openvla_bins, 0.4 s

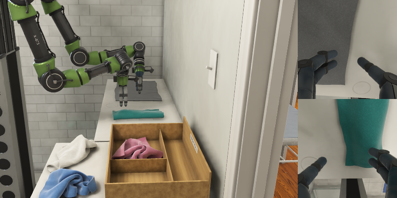R -137 6 1611, -1 95 32, 14 32 -94, 83, tips 0 -51 146, 12 49 147, -12 50 147. L -56 -56 1801, -1 95 32, 7 32 -94, 38, tips 0 29 145, 12 -27 146, -12 -27 146. Base. Camera 602, 1 -95 -32

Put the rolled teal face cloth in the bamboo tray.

163 133 105 127 139 131 170 128 128 128 128 128 128 128 128 128 128 128 128 128 128 128 77 128 128 128 128 128 128 128 128 128 128 128 128
